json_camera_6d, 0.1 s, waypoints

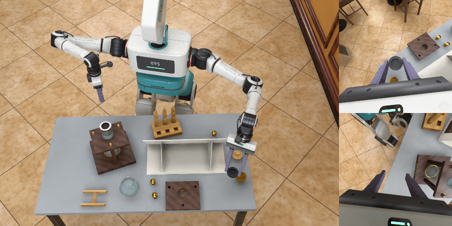R -375 -101 1916, 2 62 79, 26 76 -60, 74. L 292 265 1604, -18 90 40, -91 -31 28, 50. Base. Camera 1655, -2 -62 -79
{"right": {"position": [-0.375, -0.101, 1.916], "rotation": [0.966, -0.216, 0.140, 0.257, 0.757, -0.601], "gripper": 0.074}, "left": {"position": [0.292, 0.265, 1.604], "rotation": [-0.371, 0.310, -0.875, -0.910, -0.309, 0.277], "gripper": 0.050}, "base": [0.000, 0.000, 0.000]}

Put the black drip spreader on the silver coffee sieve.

{"right": {"position": [-0.375, -0.102, 1.915], "rotation": [0.966, -0.217, 0.140, 0.257, 0.756, -0.602], "gripper": 0.074}, "left": {"position": [0.237, 0.225, 1.586], "rotation": [-0.420, 0.294, -0.859, -0.882, -0.354, 0.310], "gripper": 0.040}, "base": [0.000, 0.000, 0.000]}
